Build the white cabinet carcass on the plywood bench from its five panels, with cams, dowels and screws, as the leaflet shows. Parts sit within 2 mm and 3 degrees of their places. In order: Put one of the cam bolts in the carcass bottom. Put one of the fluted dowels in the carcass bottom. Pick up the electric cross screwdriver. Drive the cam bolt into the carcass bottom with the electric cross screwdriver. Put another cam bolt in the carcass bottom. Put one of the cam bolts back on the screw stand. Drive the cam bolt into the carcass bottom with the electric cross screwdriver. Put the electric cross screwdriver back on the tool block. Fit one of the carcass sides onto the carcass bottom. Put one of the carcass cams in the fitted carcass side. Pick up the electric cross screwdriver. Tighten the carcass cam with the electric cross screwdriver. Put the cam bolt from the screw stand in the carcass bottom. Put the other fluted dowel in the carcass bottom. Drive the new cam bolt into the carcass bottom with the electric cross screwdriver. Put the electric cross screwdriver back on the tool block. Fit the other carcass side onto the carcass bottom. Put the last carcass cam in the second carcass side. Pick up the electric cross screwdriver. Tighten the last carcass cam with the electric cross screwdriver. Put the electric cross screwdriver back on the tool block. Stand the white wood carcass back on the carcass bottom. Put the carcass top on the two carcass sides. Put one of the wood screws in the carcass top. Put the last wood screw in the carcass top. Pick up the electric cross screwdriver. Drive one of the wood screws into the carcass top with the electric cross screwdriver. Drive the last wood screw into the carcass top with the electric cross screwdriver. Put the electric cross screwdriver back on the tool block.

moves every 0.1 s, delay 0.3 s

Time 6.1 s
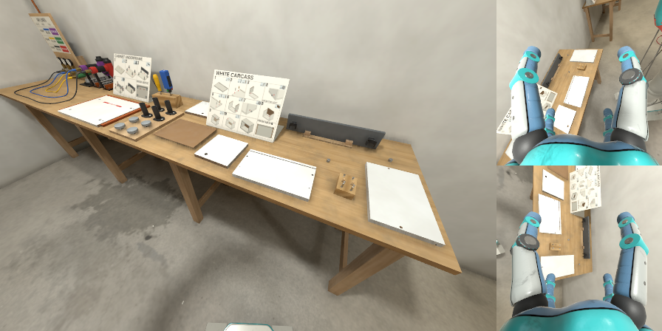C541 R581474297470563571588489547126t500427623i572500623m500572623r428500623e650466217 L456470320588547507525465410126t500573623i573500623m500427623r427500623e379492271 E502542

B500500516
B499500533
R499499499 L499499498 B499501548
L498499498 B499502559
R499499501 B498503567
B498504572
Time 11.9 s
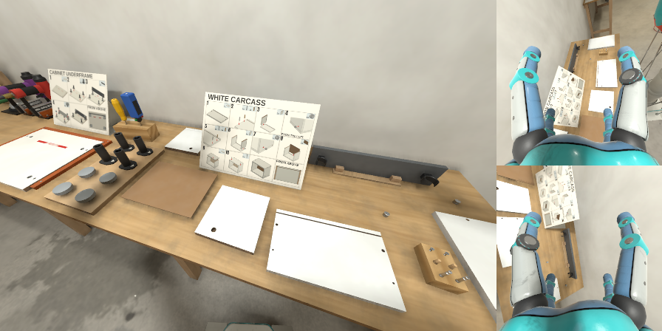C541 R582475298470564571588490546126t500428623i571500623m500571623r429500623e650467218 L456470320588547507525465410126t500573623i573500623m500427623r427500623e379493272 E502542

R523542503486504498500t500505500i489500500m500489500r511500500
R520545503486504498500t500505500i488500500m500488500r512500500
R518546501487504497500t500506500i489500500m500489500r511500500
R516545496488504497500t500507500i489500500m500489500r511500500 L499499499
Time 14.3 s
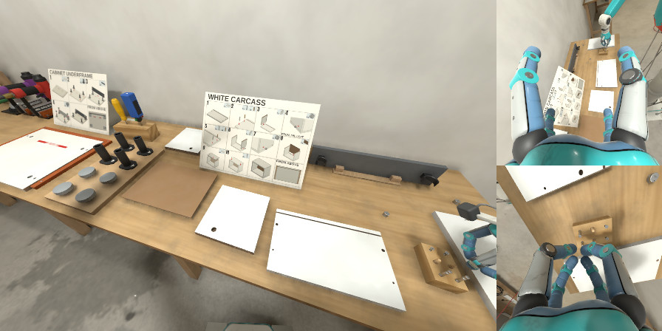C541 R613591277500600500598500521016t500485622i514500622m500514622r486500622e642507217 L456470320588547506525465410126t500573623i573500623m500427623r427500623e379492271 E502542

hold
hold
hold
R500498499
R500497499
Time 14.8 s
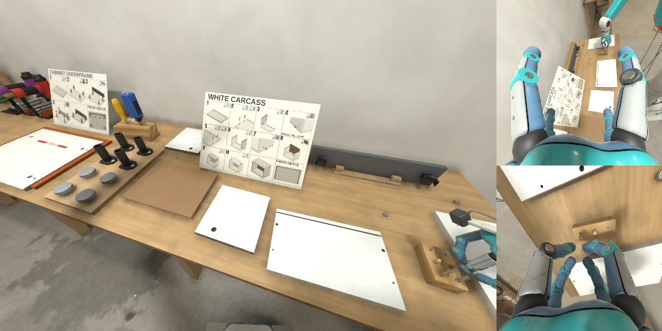C541 R613594277500600500598500521020t500483623i517500623m500517623r483500623e641509217 L456470320588547506525465410126t500573623i573500623m500427623r427500623e379492271 E502542

hold
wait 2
R499504501500501500500
R499511502500502500500
R499516502500503500500
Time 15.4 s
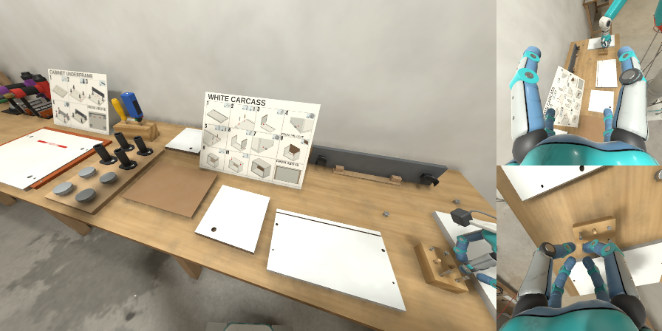C541 R613594276500600500598500521020t500483623i517500623m500517623r483500623e641509217 L456470320588547506525465410126t500573623i573500623m500427623r427500623e379492271 E502542

R499519502501503499500e493511505
R499516501
R500510500
R500504500500500500500
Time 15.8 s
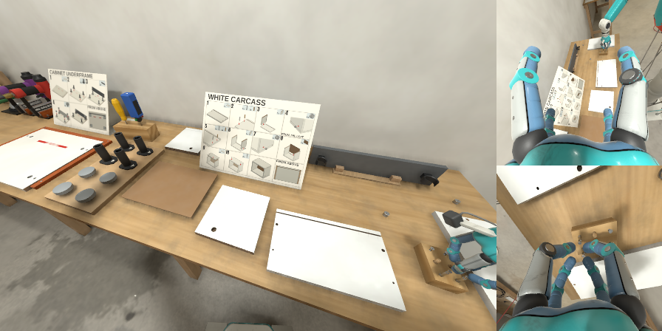C541 R613598277500600500598500519020t500483623i517500623m500517623r483500623e639512218 L456470320588547506525465410126t500573623i573500623m500427623r427500623e379492271 E502542

hold
hold
hold
R501502499
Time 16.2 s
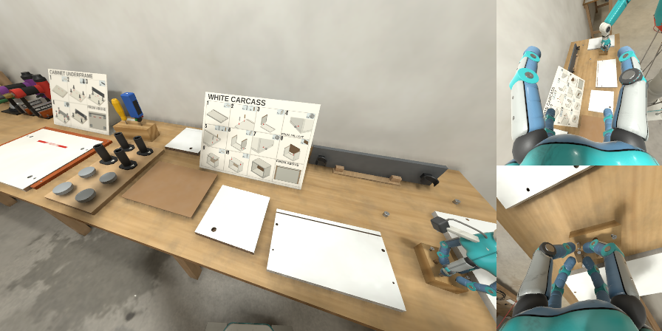C541 R613604278500600500599500517020t500483623i517500623m500517623r483500623e637515219 L456470320588547506525465410126t500573623i573500623m500427623r427500623e379492271 E502542

R501505498
R500509498
R500512499
R500511500
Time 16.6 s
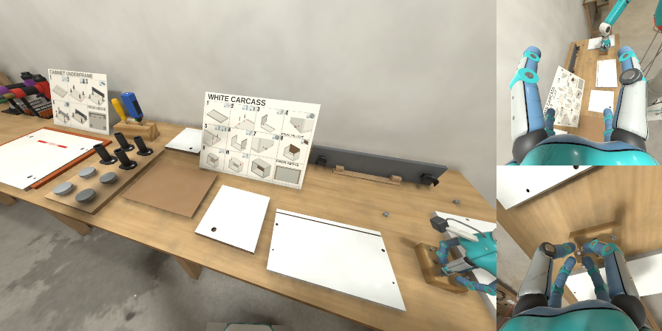C541 R613604278500600500599500517020t500483623i517500623m500517623r483500623e637515219 L456470320588547506525465410126t500573623i573500623m500427623r427500623e379492271 E502542

R500508500
R500505499
R500503499
hold
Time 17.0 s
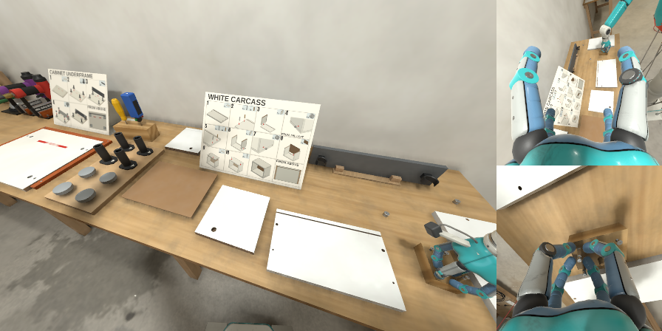C541 R613609278500600500599500517020t500483623i517500623m500517623r483500623e635518220 L456470320588547506525465410126t500573623i573500623m500427623r427500623e379492271 E502542

hold
hold
hold
R500500499
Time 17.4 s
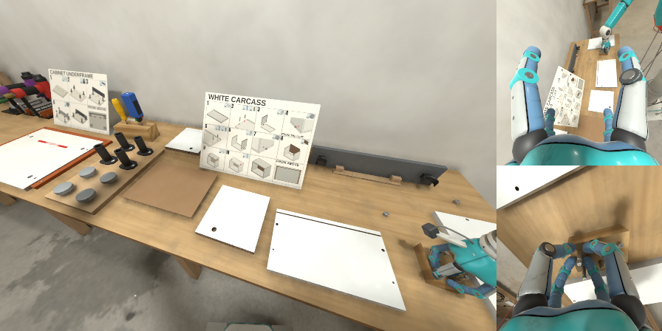C541 R613610278500600500599500517020t500484623i517500623m500517623r483500623e635518220 L456470320588547507525465410126t500573623i573500623m500427623r427500623e379492272 E502542

R500497499t500499501
R500494499
R500492499
R500494499
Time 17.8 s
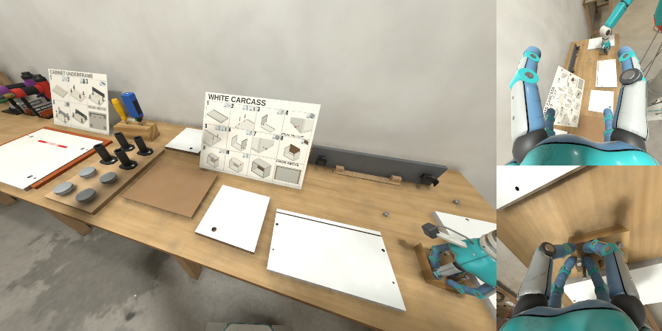C541 R613610278500600500599500517020t500484623i517500623m500517623r483500623e635518220 L456470320588547507525465410126t500573623i573500623m500427623r427500623e379492271 E502542

Rt500501499
hold
hold
Rt500504500i496500500m500495500r504500500
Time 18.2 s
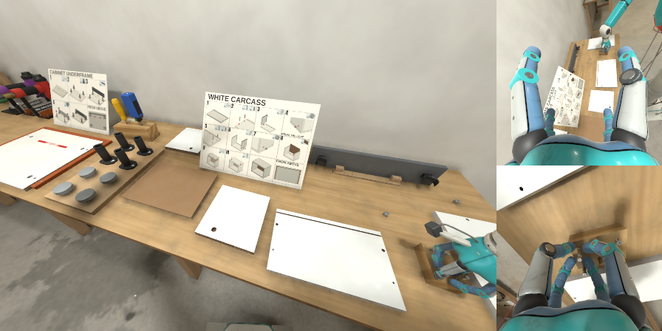C541 R613608278500600500599500517021t500483624i517500623m500517623r483500623e636517219 L456470320588547506525465410126t500573623i573500623m500427623r427500623e379492271 E502542

hold
Rt500504500i495500500m500494499r505500500
Rt500505500i495500500m500494499r505500500
Ri495500500m500494500r505500500
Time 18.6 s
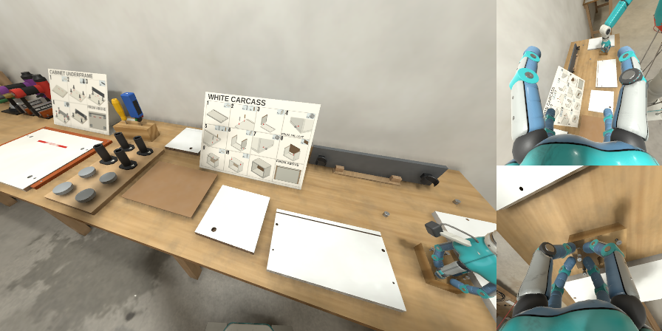C541 R613608278500600500599500517019t500484623i516500623m500517624r484500623e636517219 L456470320588547506525465410126t500573623i573500623m500427623r427500623e379492271 E502542

Rt500505500i495500500r505500500
Rt500505500i495500500m500495500r505500500
Rt500501500i494500500m500499500r505500500
Rt500501499i498500499m500497499r502500499
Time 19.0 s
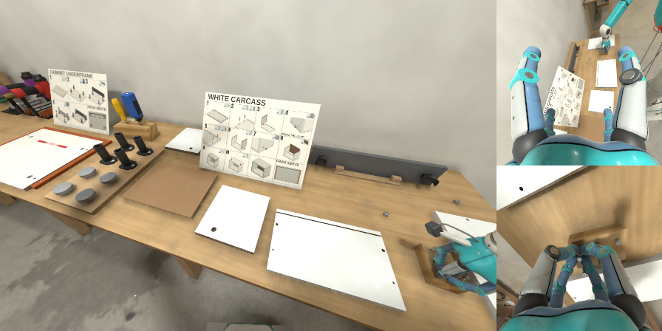C541 R613608278500600500599500517006t500490623i511500623m500510623r489500623e636517219 L456470320588547506525465410126t500573623i573500623m500427623r427500623e379492271 E502542

Rt500505497i493500495m500492495r507500496
Rt500509495i488500492m500487492r511500492
Rt500509495i487500492m500486492r512500492
Rm500488493r511500493
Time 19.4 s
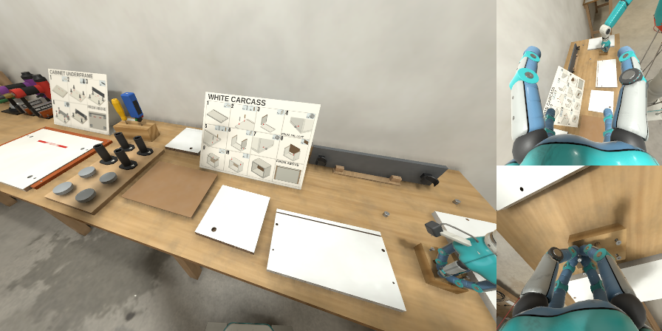C541 R613608278500600500599500517004t500491624i508500625m500509624r492500624e636517219 L456470320588547506525465410126t500573623i573500623m500427623r427500623e379492271 E502542

Rr511500494
hold
hold
R500490500
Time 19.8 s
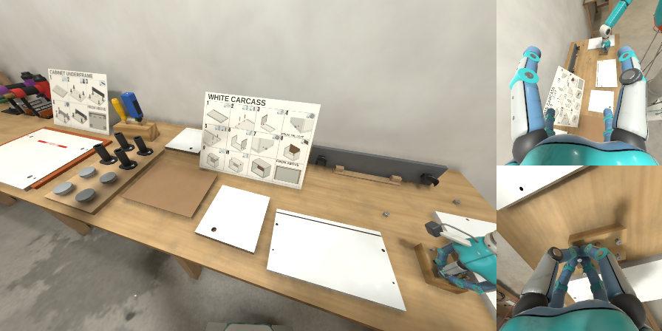C541 R613608278500600500599500517001t500492623i508500623m500507623r493500623e636517219 L456470320588547506525465410126t500573623i573500623m500427623r427500623e379492271 E502542

R499479500
R499466500
R498458500500498500500
R491461501500491500500
